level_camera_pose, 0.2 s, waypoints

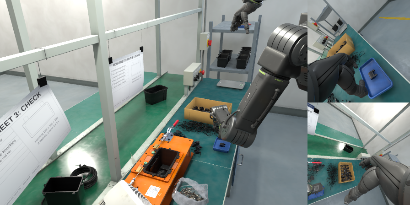R 371 158 1080, 0 100 0, -36 0 93, 81, tips 13 -10 103, 18 89 104, 3 90 105, -11 90 102, -24 88 86. L 326 680 1056, -4 100 0, -36 -1 -93, 23, tips 13 -15 90, 14 -63 91, 5 -37 63, -8 -34 56, -18 -33 50. Camera 1502, -1 41 91, 100 3 0
R593539520500600500464500593081t500500500i500500500m500500500r500500500l500500500 L582670514496600500464499407023t500500500i500500500m500500500r500500500l500500500

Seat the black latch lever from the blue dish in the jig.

L584676516497600501461500408022m500501500l501500500
